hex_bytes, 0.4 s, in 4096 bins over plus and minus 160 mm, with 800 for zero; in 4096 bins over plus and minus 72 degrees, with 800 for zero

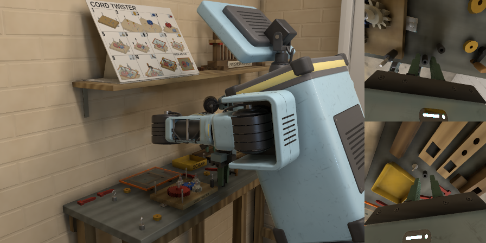R 126 474 1637, 0 100 0, 97 0 23, 25. L 153 520 1347, -1 100 0, 62 0 78, 25. Base. Camera 540, 0 21 98, 100 1 0

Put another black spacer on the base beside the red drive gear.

800800800800800800C5E8017FF8007F87F5800FF9800800800
